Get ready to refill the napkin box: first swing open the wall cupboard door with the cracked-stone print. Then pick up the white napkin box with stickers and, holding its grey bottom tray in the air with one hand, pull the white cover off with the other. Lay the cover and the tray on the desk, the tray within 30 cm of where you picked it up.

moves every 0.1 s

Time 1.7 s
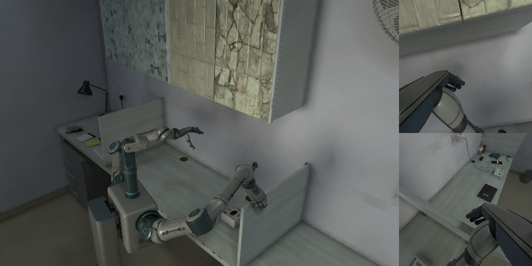C527 R573776611499580560572542445093t515490622i521603619m504605623r487605619l472601598e503742527 L499751718568573506455548425093t515510622i521397619m504395623r487394619l472398598e379768715

hold
R498496498 L500499500499500499500
R495489495 L500498500497501497500
R490478491 L501496499495502494500
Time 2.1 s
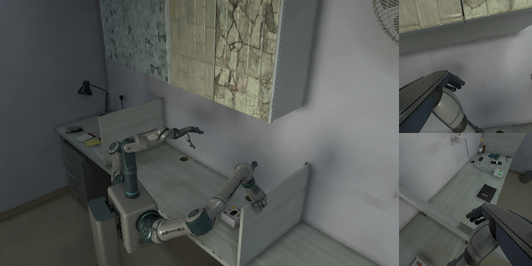C527 R572772609499580560572542445093t515490622i521603619m504605623r487605619l472602598e502741526 L500751718570571503456547424093t515510622i521397619m504395623r487394619l472398598e378769715

R486469488501500499500 L501493499493502491500
R484465487503500498500e493502487 L501491499491502489500
R484467489505501496500e497510484 L502491499491503488500
R486472492508502494500e499516481 L503491498490503488500
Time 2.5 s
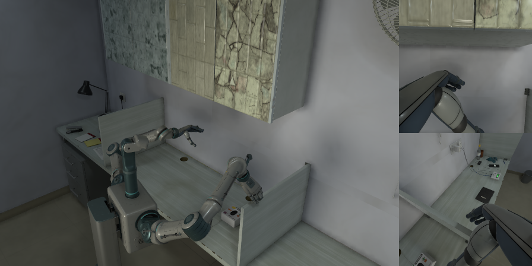C527 R565758604504576564573542446093t515490622i521603619m504605623r487605619l472602598e499742521 L501747717581558491460543419093t515510622i521397619m504395623r487394619l472398598e376771715

R488479496511502492500e500521480 L503492499489503488500
R489483499513502490500e502526480 L503491499490503487500
R489484501514502489500e503529481 L503491499490503487500
R490485501515502489500e502528483 L503491499489503487500
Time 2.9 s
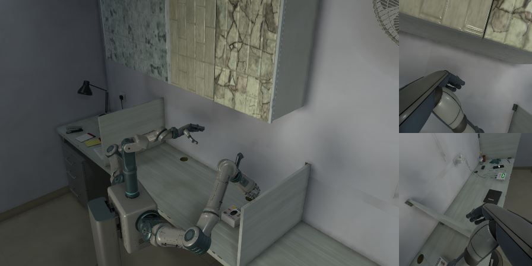C527 R561749604517561578578540452093t515490622i521603619m504605623r487605619l472602598e499753512 L502742716590540480464537414093t515510622i521397619m504395623r487394619l472398598e374774715

R491485501515502489500 L503492498489503487500
R491485501515502489500 L503492498490503488500
R490485501515502488500 L503491499490503488500
R490485501515502488500 L503491499489504487500
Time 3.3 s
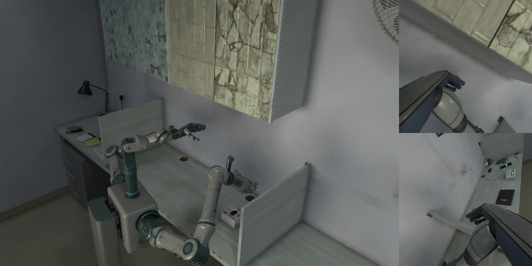C527 R557742605528538588583535458093t515490622i521603619m504605623r487605619l472602598e498762506 L504737715594519471466530411093t515510622i521397619m504395623r487394619l472398598e373775715

R490486501515502489500 L503492499489504487500
R491487502515501491500 L504492499489503488500
R492489502516500492500 L504492498489504488500
R493491501517498493500 L504491498490505487500
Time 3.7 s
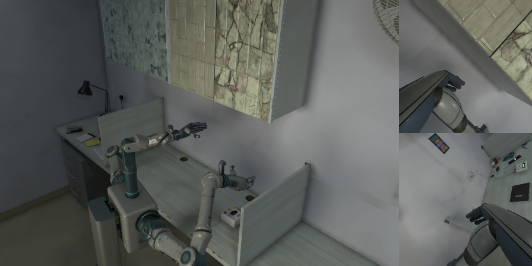C527 R553736606533512594588533465093t515490622i521603619m504605623r487605619l472602598e496769502 L506733714593496464465521409093t515510622i521397619m504395623r487394619l472398598e374776715

R493491501517496495500 L504491498489505488500
R493492501517495497500 L504491498489505488500
R493493502518495497500 L504491498489505488500
R494493502518495497500 L505492498489505488500
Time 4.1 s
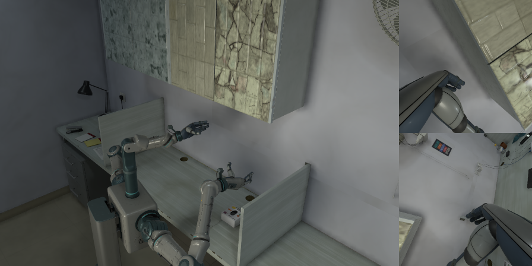C527 R550731607526485595592535480093t515490622i521603619m504605623r487605619l472602598e494777499 L507728713588474459462513409093t515510622i521397619m504395623r487394619l472398598e376776716

R494493502518495497500 L505491498488505488500
R494493502518495497500 L504491498488505488500
R494493502518495497500 L504491497489505487500
R494492502518495497500 L504491498489505487500
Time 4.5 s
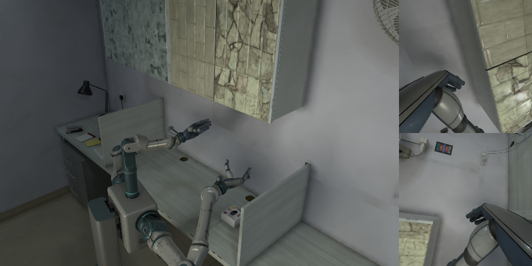C527 R547727608518459589594534496093t515490622i521603619m504605623r487605619l472602598e492782497 L509724712578452459457506410093t515510622i521397619m504395623r487394619l472398598e381776717

R494493503518495497500 L505491498489505488500
R495493503518495497500 L505491497489505488500
R494493503518494497500 L505492497489505488500
R494493503518494498500 L505491497489506488500
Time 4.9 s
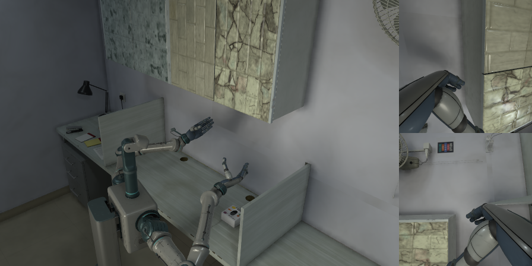C527 R544723609509436576595528512093t515490622i521603619m504605623r487605619l472602598e492783497 L511719711565433463450499413093t515510622i521397619m504395623r487394619l472398598e388777719

R494493503517494499500 L505491497489506489500e519506503
R494493504517492500500 L505491497489507489500
R494494504517490501500 L505491498489507489500
R494495503515489502500 L505490497489507489500
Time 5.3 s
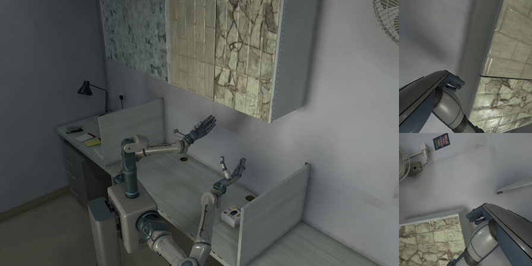C527 R541719610500419559592523531093t515490622i521603619m504605623r487605619l472602598e494781498 L512715710549418470441495419093t515510622i521397619m504395623r487394619l472398598e396779720

R494496503515489503500 L505491497489506489500
R494496503515489504500 L505491496489506489500
R494495503515489503500 L506491497489507489500
R494495504515489503500 L506490497490507489500
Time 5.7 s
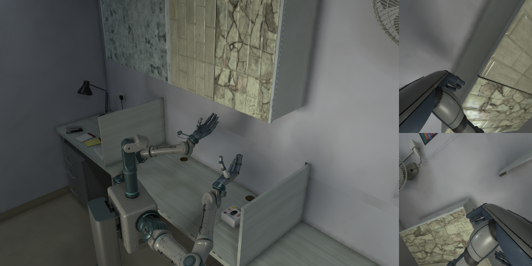C527 R538717610496408540585518550093t515490622i521603619m504605623r487605619l472602598e496777501 L514710708532407480432492427093t515510622i521397619m504395623r487394619l472398598e405780719

R494496504515488503500 L505490497490507489500
R494495504515488503500 L505490496489507490500
R493495503515489503500 L506490496489507490500
R493495504515489504500 L506490497490506490500
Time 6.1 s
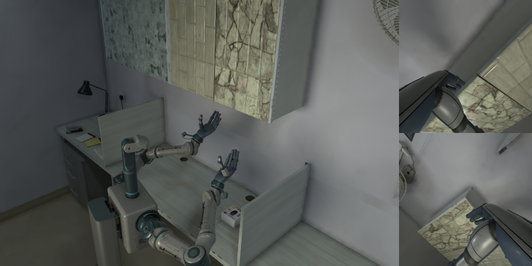C527 R535714611496402517574509567093t515490622i521603619m504605623r487605619l472602598e500771505 L516705707515401493424493436093t515510622i521397619m504395623r487394619l472398598e415781718

R494495504515489504500 L507491499491505491500
R493495504515489503500 L510492504492505492500
R493495504515489503500 L514492509494504494500e521501493
R494495504514489503500 L516493513e517501494
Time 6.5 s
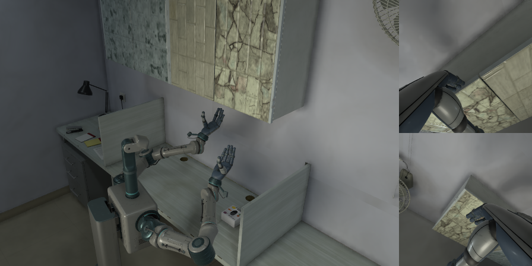C527 R533712612500400494561496579093t515490622i521603619m504605623r487605619l472602598e504765511 L520702710504400503419495441093t515510622i521397619m504395623r487394619l472398598e424781715

R494495504512490502500 L517495515
R495496503510492502500 L514496514500500500500
R496497502508494502500 L510497510
R498498501504497501500 L506498505
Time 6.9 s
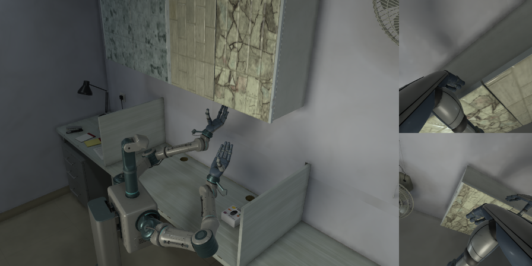C527 R531711613504402481553486584093t515490622i521603619m504605623r487605619l472602598e507761517 L526700715504400503419495441093t515510622i521397619m504395623r487394619l472398598e429780713

hold
hold
R499500500500500500500 L500500500
hold
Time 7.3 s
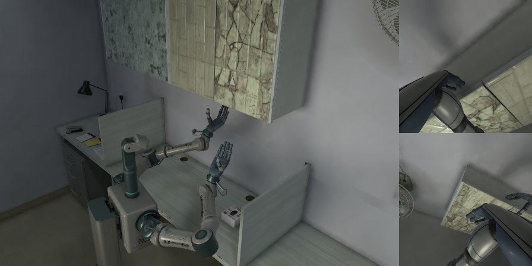C527 R531710613505402481552486584093t515490622i521603619m504605623r487605619l472602598e508760517 L526700715504400503419495441093t515510622i521397619m504395623r487394619l472398598e429780713

R500500500
Rt507504501i500503499m500501500
Rt534523501i501509496m500510498r500504498
Rt556553489i503523487m500519494r498514493l497504497
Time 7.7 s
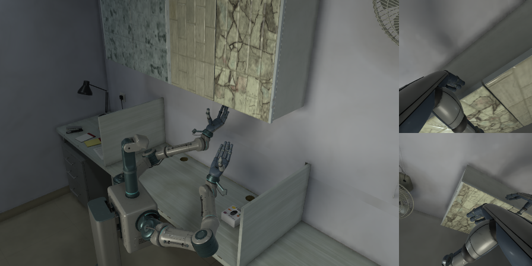C527 R531710612505402481552486584093t535501624i522609617m504610622r487608618l472602598e508760517 L526700715504400503419495441093t515510622i521397619m504395623r487394619l472398598e429780713

Rt552579469i505530479m500535482r497523486l494509493
Rt517588454i504527478m501531481r496529478l491515487
Rt486568460r497520483l491515485
Rt479536478i501506493m500510491r498511490
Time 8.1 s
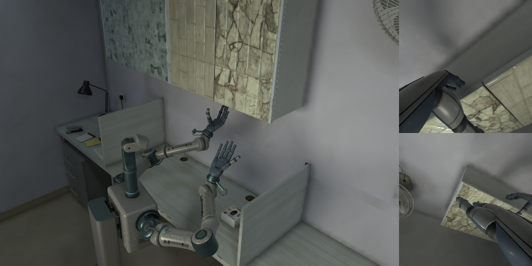C527 R531711612505402481552486584031t567596578i526639594m505644603r483637598l462618584e508760517 L526700715504400503419495441093t515510622i521397619m504395623r487394619l472398598e429780713

Rt485513494m500507493r499506493
Rt492504500i501501498l499502497
Ri500500499 L500499500
Rt497501500 L500496500
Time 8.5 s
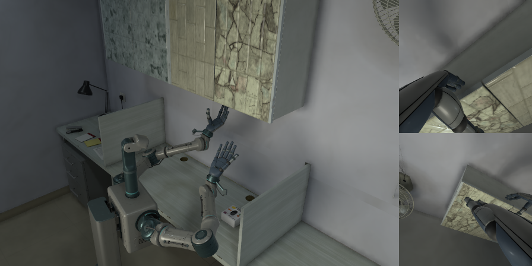C527 R531711612505402481552486584027t556603576i527640592m504650597r483642592l460621580e508760517 L526700715504400503419495441093t515510622i521397619m504395623r487394619l472398598e429780713

Rt499501499m500501499 L500494500
L500494499
L500494499
Ri500500501 L500494500
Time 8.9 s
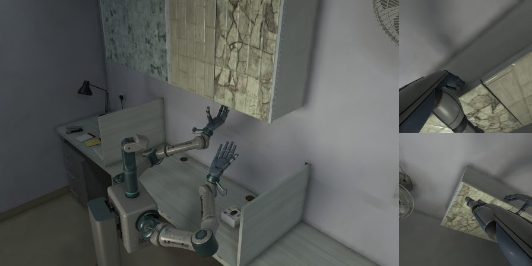C527 R531710612505402481552486584026t556604575i526640592m504651596r483642592l460621580e508760517 L526697715504400503419495441093t515510622i521397619m504395623r487394619l472398598e430778713

Rt501500499 L500494501
Ri500501500 L500494501
Rt500500499 L500495500
Rt499500500 L500495500
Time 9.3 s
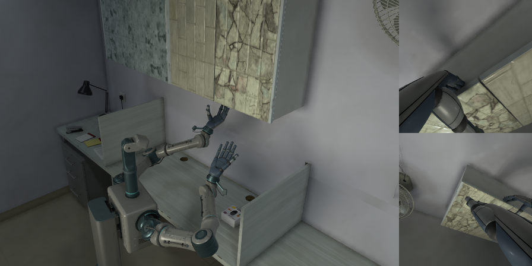C527 R531710612505402481552486584027t556604574i527640592m504651596r483642592l460621580e508760517 L526695715504400503419495441093t515510622i521397619m504395623r487394619l472398598e430777712

L500494500
L500500500
hold
hold
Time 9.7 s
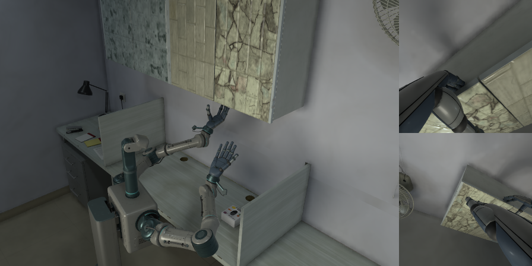C527 R531710612505402481552486584027t555604574i527641592m504651596r483642592l460621580e508760517 L526694715505400503419494441093t515510622i521397619m504395623r487394619l472398598e430777712

hold
hold
hold
L499500499
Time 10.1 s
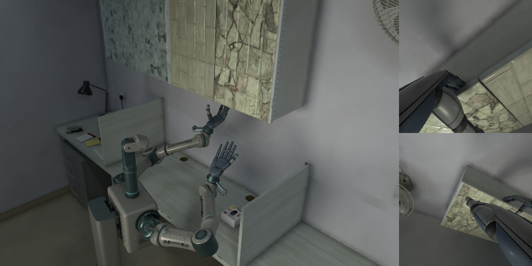C527 R531711613505402481552486584027t555604574i527641592m504651596r483642592l460621580e508760517 L526695715505400503419495441093t515510622i521397619m504395623r487394619l472398598e430777712

L498499498
L497498497
L495497496
L493497494
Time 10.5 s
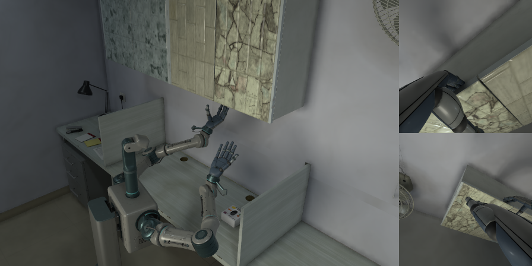C527 R531711613505402481552486584027t555604574i527641592m504651596r483642592l460621580e508760517 L525694714505400503420494441093t515510622i521396619m504393623r487392619l472398598e430777713

L491496491500500499500
L488496489r500504501
L486495486i500503501m500505501r500506502
L483494484501499499500i500504502r500508503
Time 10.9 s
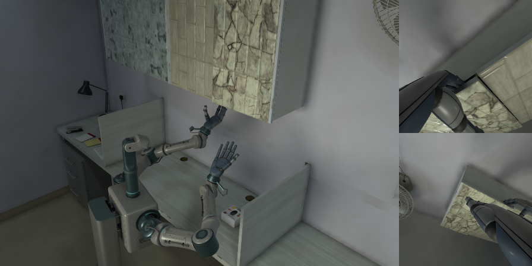C527 R531711613505402481552486584027t555604574i527641592m504651596r483642592l460621580e508761517 L522694711505400503420494440093t515510622i521396619m504394623r487391618l472398598e428776713

L482495481501498498500i500503501m500504501r500507503
L481497477501497498500r500507503
L478498470501496498500i500499500m500499500r500507503
L475498463501496498500e500500500
